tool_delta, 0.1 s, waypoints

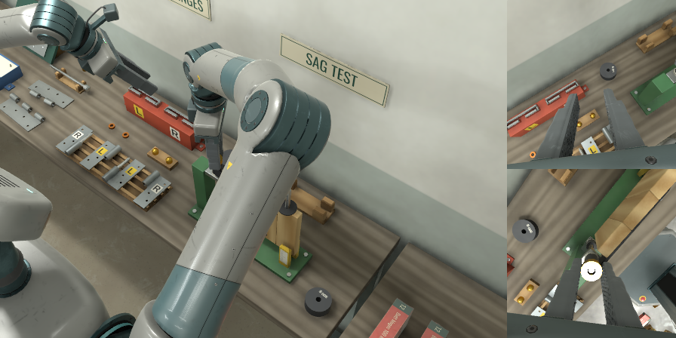R -88 970 820, 1 100 0, -11 0 -99, 27. L -241 882 962, 51 82 26, 45 0 -89, 34. Base. Camera 1196, -1 78 63, 100 1 0

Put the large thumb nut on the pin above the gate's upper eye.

R500499502500500499510 L500500500 B500500500
